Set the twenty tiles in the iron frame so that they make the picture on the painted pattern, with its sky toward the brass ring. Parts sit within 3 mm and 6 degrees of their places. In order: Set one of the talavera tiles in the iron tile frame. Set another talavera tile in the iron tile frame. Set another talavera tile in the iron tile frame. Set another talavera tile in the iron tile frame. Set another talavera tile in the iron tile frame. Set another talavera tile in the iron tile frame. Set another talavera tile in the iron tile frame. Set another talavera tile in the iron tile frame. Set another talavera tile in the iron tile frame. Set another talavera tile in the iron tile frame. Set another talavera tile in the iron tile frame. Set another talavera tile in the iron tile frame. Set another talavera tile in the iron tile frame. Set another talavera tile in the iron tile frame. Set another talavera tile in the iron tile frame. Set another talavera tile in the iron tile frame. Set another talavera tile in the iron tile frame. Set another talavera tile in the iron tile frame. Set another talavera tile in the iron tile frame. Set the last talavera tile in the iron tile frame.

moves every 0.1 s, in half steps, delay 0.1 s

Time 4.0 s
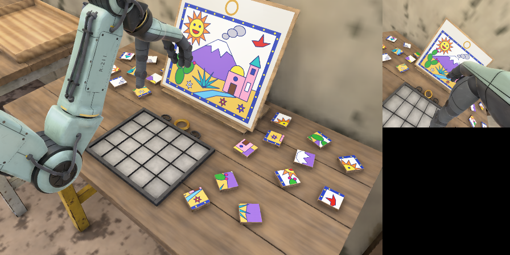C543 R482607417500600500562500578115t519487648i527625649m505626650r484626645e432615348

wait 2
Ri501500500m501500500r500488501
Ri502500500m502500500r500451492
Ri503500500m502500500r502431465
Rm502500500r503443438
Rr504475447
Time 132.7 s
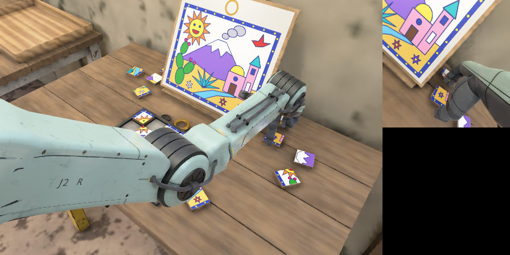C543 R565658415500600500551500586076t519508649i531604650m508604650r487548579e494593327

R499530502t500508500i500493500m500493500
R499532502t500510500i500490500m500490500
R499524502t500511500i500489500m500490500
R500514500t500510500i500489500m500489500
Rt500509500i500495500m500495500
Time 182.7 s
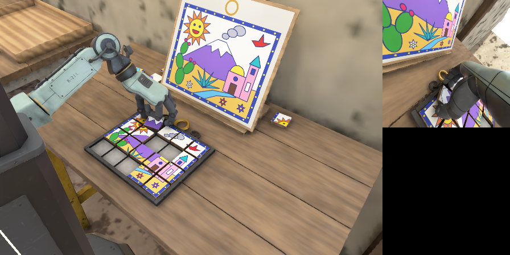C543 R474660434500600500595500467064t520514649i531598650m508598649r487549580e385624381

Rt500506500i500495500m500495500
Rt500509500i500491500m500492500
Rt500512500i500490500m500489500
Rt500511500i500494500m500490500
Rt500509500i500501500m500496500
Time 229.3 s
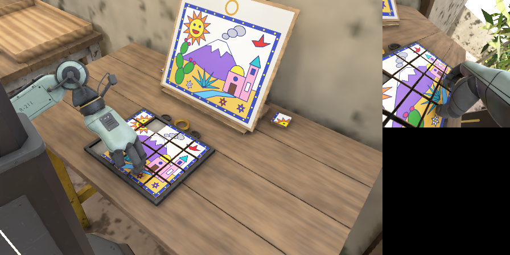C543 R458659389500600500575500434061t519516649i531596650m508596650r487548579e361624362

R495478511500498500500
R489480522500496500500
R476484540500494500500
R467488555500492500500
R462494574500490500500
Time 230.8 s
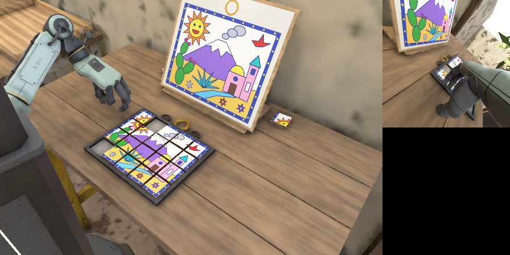C543 R439654447501600499591499458060t519516649i531596650m508596650r486549580e377625379

R510500603502488501500
R516500601502488501500
R523498598502488501500
R530498598503490500500
R536500597503490500500
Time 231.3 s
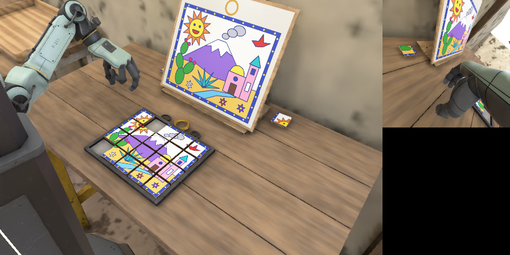C543 R443654475500600499595499468060t519516649i531596650m508596650r486549580e384620401

R541500594503490500500
R546498590503490500500
R553498587503492500500
R557498585503492500500
R556500577503494500500
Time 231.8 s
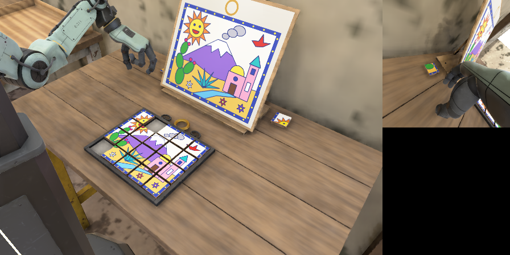C543 R455654501500600499597500476060t519516649i531596650m508596650r486549580e393608423

R554500569503494500500
R551502559
R546506546501496498500
R536510528
R523512512
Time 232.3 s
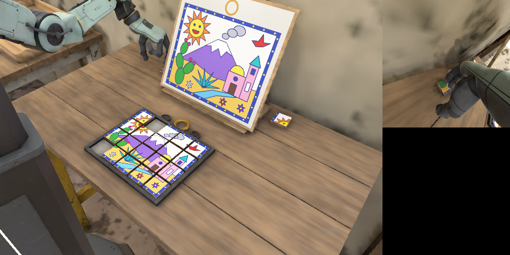C543 R469655517500600498598500481060t519516649i531596650m508596650r486549580e403591440

R514512501
R509512494
R504508495503500500500
hold
hold
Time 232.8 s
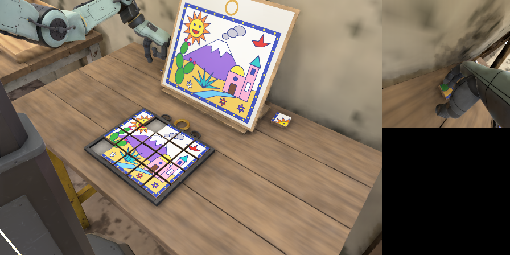C543 R471658517500600500598500481060t519516649i531596650m508596650r486549580e406588442

Rt500502500i499501500m499499500
Rt503520500i496513500m497490501
Rt502524499i496510500m497486497
Rt505536491i498508500m499485495
Rt506536486i500504500m500485494
Rt506534484i500504501m500486494
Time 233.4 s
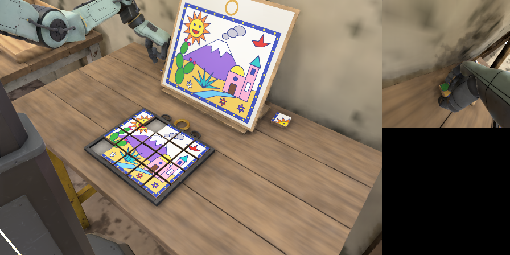C543 R471658517500600500598500481032t522542647i527607650m505581648r486549580e405589441

Rt505527484i500504501m500486493
Rt505523484i500504500m501487492
Ri500506500m501487492
Ri500506499m501488491
Ri500506499m500489490
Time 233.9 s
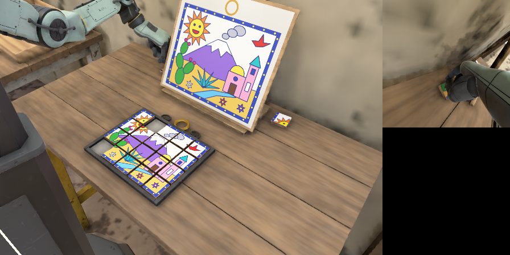C543 R471658517500600500598500481000t531587622i527615651m506559636r486549580e405589441

Rt500501500i500506499m501490490
Rm500490490
R500500500i500504499m500493491
R500508500t500500499i500506498m500497493
R500516500m500499495
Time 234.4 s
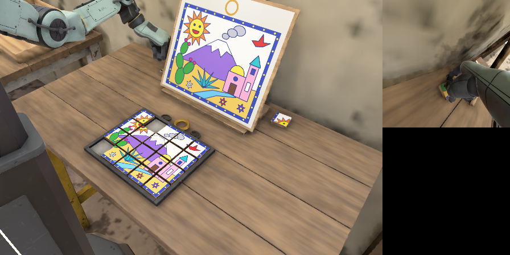C543 R471658517500600500598500481000t532590621i527624650m507542620r486549580e405589441

R501518498t500500499m500500495
R501516498t500500499
R500518500
R500520500
R500514500
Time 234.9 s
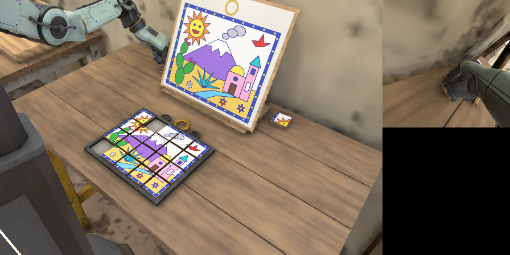C543 R472663517500600500598500481000t532590619i527629648m507541612r486549580e406587442

R498508499
R494502498
R488500496
R477500491
R469500485
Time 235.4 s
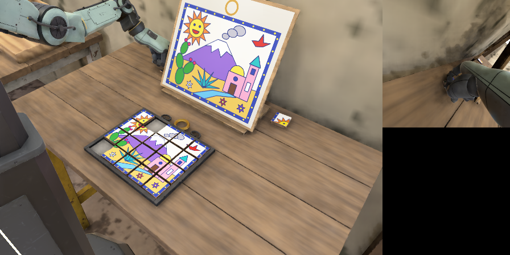C543 R470665517500600500598500481000t532590619i527629648m507541612r486549580e405588442

R464500484
R464500484
R463502483
R463502483
R463500483
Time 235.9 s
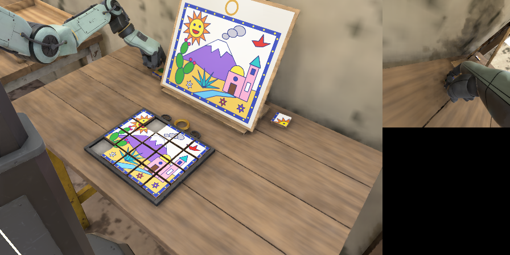C543 R461665513500600500598500481000t532590619i527629648m507541612r486549580e399598435

R463500483
R464500484
R469500488
R479500492
R489500495
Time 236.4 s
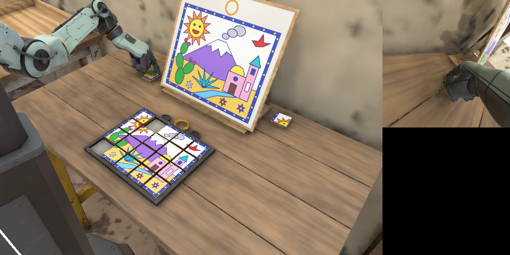C543 R451665509500600500598500481000t532590619i527629648m507541612r486549580e393604428

R500494500
R506488502
R504480501
R502472501
R499474502
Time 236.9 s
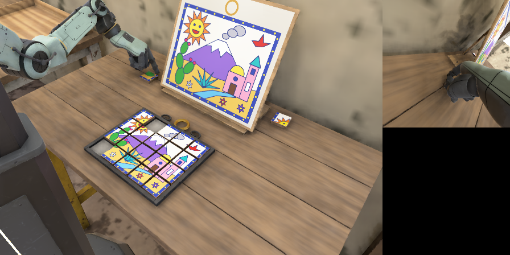C543 R451662508500600500598500481000t532590619i527629648m507541612r486549580e393605428

R500480500
R500490500
hold
hold
R502492497500490500500t496479516i502480505m500517521
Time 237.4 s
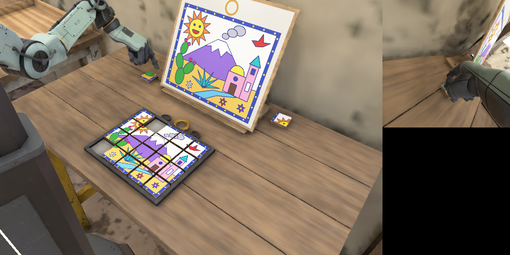C543 R451658508500600500598500481000t532590619i527629648m507541612r486549580e393605428

R505484494500480500500t488430529i503467502m501546535
R507484490500470500500t489437525i503475500m502552530
R511488488500460500500t493451511i501494498m501535513
R515490486500452500500t498475501i500505499m500521503
R516492484500444500500t499485500m500511501
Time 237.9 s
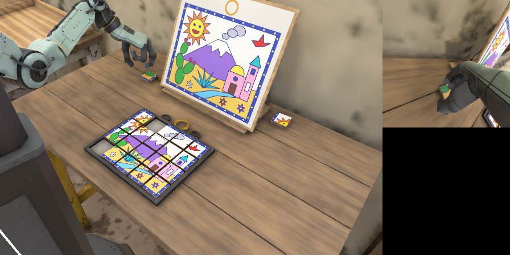C543 R452655507500600500600500503053t520524649i531599650m508593648r486549580e392609421

R516496482500440500500i500502500
R516498482502440501500
R517500483502440501500
R518502486500442500500
R517506487501452498500
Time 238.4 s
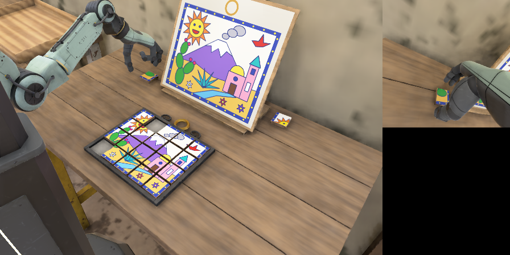C543 R457654502500600499583500556076t520509649i531604650m508604649r486549580e394615408

R514510491503466500500
R514512495502480501500
R511514498500490503500
R509514501
R506512502500500500500
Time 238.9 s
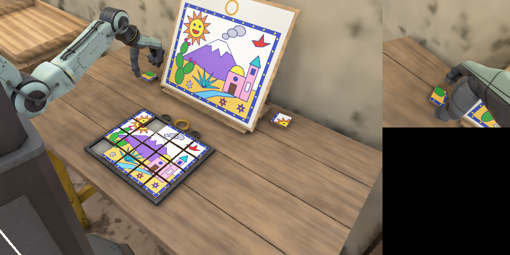C543 R461656500500600500563500578076t520509649i531604650m508604649r486549580e397616404

hold
hold
R500500500
hold
R500504500t500503500i500498500m500498500
R500516500t500507500i500494500m500495500
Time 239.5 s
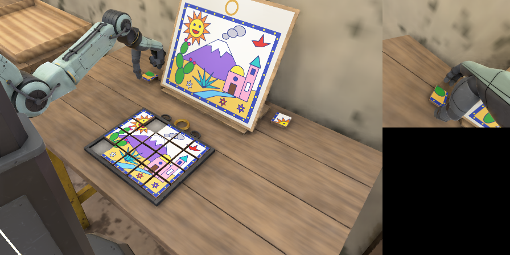C543 R462658500500600500563500578076t520509649i531604650m508604649r486549580e398616405

R500528500t500510500i500491500m500492500
R500530500t500511500i500490500m500490500
R500526500t500510500i500490500m500489500
R500514500t500509500i500490500m500489500
Rt500499500i500499500m500501500
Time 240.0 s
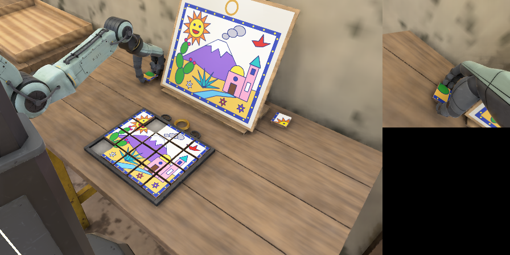C543 R462664501500600500563500578051t520522649i531591650m508592649r486549580e397616404

Rt500505499i500500499m500501499r500500498
Rt500510498i500497499m500498499r500500496
Rt501512498m500495499
Rt501512498i499493499m500494499r500500497
R500500500m500494499r500500497
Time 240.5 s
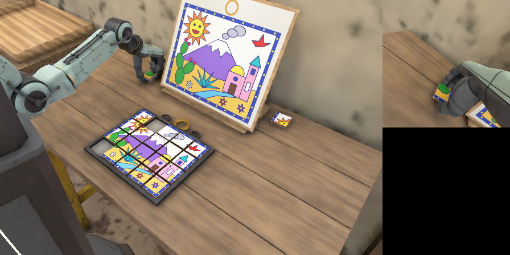C543 R462664501500600500563500578048t520523648i531590649m508591649r486549576e397616404

R498488499m500494499r500500497
R497474498r500501497
R490462490500504500500r500501497
R481458482500506500500
R466464468500512500500r500501497
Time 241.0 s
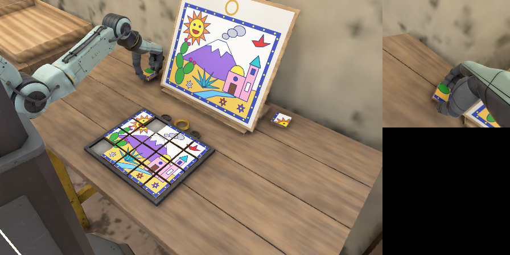C543 R461660500500600500564500577047t520523648i530590649m508590649r486550571e397617403

R452476453500518500500
R441488435500524500500
R436496422499530502500r500501498
R437500413497536500500
R442500409497538500500
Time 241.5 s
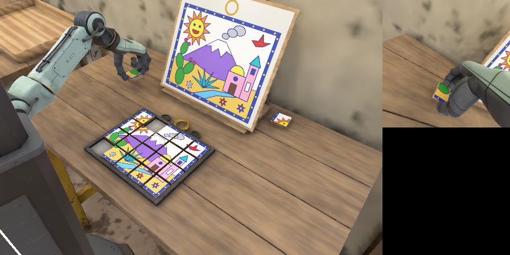C543 R447654485500600501577499563047t520523648i530590649m508590649r486551568e386622391

R449502407499542502500
R456502404499546502500
R464502400497548500500
R473502397497552500500
R480502394498556503500
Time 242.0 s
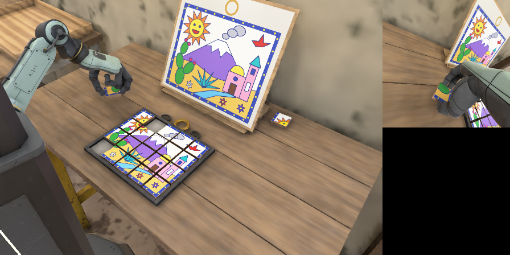C543 R434654459501600501596499527047t520523648i530590649m508590649r486551567e374625371

R487500395498556503500
R496500393497558500500
R503502394497560500500
R510502394497562500500
R516502398497560500500
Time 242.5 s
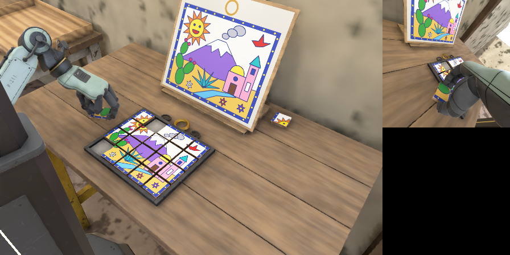C543 R432654430500600501596500473047t520523648i530590649m508590649r486551567e368624358

R518506414497550500500
R515510434497538500500
R510512455497524500500
R507514473497512500500
R503514485
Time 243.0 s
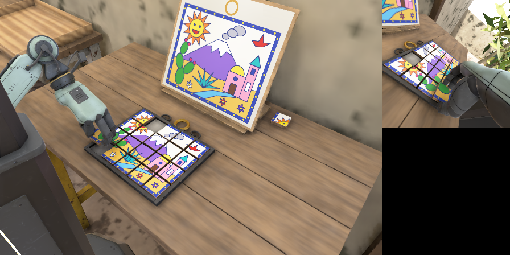C543 R435655409500600501578501437047t520523648i530590649m508590649r486551567e364624355

R501512491
hold
R501502498
hold
hold
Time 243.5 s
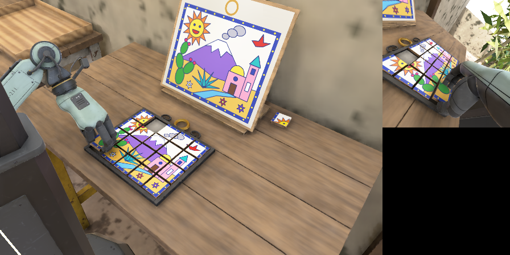C543 R436658407500600500577500436047t520523648i530590649m508590649r486551567e363624354

R502504501t501509499i500495500m500495499
R500510503t500503500i500498500m500498500
R499510502t500499500i500501500m500501500
R500506500
Ri500501500m500501500
R500498500t500499500i500501500m500501500
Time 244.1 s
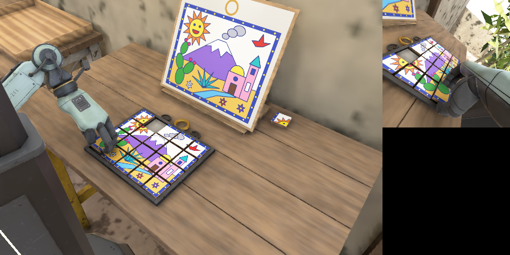C543 R436660407500600500577500436050t520521648i531591650m508591650r486551567e363624354

R500486500t500497500i500503500m500503500r500499502
R499472504500498500500t500493500i500507500m500507500r500498506
R496470512500492500500t500490500i500510500m500509500r500497508
R494474523500486500500t500490500i500509500m500509500r500498508
R489480539500476500500r500499506
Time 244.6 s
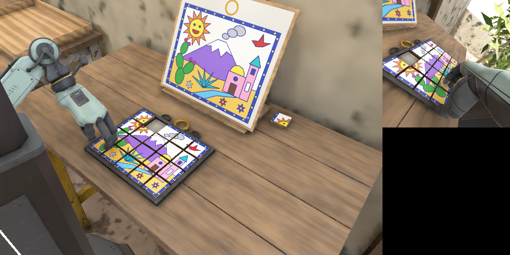C543 R436655408500600500578500438064t520515648i531598650m508598650r486549573e364624355

R484484557500464500500r500500504
R478492575500454500500
R474498587500448500500
R472502591502444501500
R473502592502442501500
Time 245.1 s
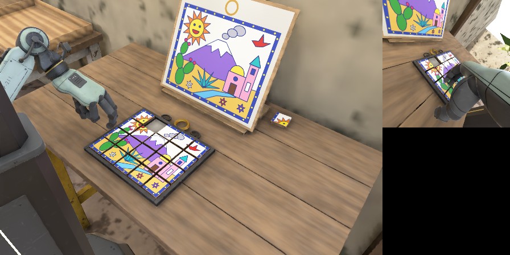C543 R431652425501600499595499469076t519509648i531603650m508604650r486548579e368624357

R473500592502442501500
R472500591502442501500
R472500593502442501500
R472500593502442501500
R473500592503442502500
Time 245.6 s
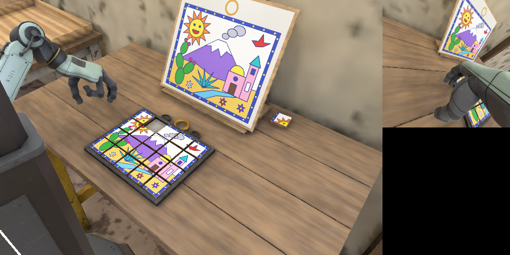C543 R423652451501600499597499524076t519508648i531603650m508604650r486548579e371625363

R473500589503444502500
R477500580502452501500
R482500566502460501500
R486500547503470502500
R492500529503482502500
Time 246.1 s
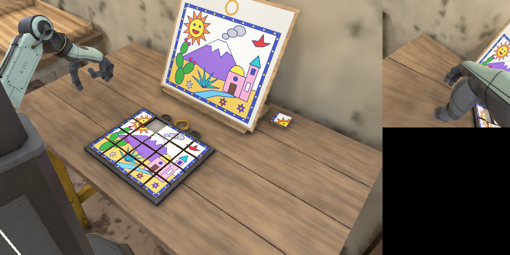C543 R417652473501600498575500567076t520508648i531603650m508604650r486548579e374625373

R498500513503492500500
hold
hold
hold
hold
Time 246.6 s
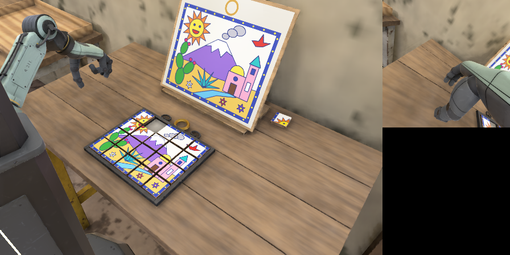C543 R416652477501600500569500573076t520508648i531603650m508604650r486548579e375625375

B500500497
B500500492
B500500486
B500500481
B500500475
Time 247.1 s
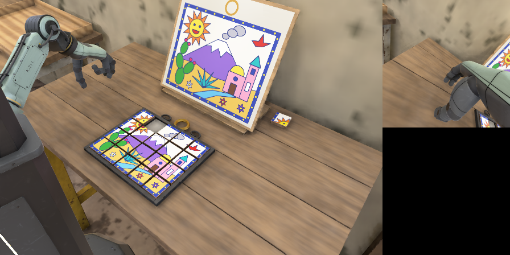C543 R419652476501600500571500571076t520508648i531603650m508604650r486548579e375625375

B500500470
B500500465
B500500461
B500500456
B500500452
